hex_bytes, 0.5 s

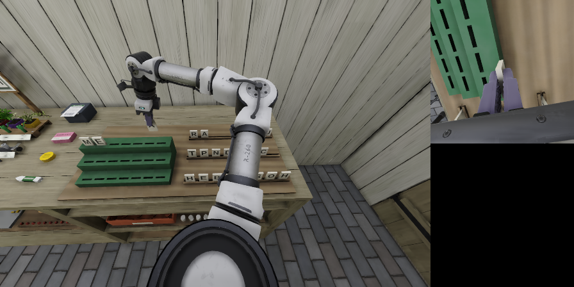R -269 394 479, -19 98 -2, -4 1 100, 6. Base. Camera 596, 0 74 67, 100 0 0

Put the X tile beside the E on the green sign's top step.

D7768E894800800800FFF800800800
